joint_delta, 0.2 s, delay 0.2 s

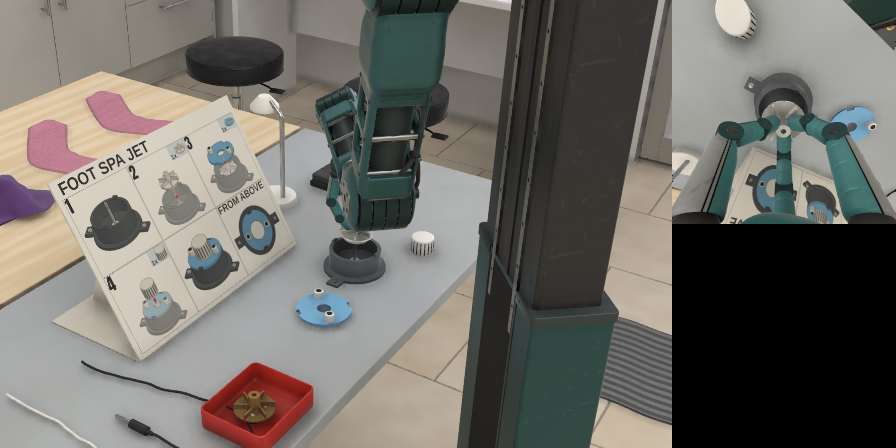R joints 87 10 90 -27 -70 -136, 53 -414 95, 0 0 -100, 63 78 0, 11, tips 0 -14 152, 12 7 152, -12 7 153. Torso joints 811. Base. Camera 307 983 899, -13 -86 -50, -99 14 2

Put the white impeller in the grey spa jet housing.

R495506490495500506489t499510495i492494495m511489493 B500500500
